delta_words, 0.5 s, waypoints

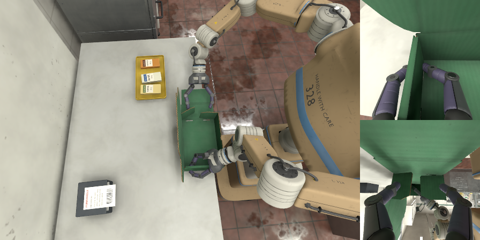R 93 818 404, 3 57 -82, 100 -1 4, 86, tips 0 -52 146, 0 51 147. L 53 844 121, -75 63 -21, -16 14 98, 2, tips 0 11 142, 0 -8 145. Base. Camera 867, 1 93 38, 100 -1 0

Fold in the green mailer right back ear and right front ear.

R left 2 down 2 near 69 tipaway 0 open 1t500500500i500500500 L down 8 near 2 ccw 1 close 2t500477488i500537474 B500500500
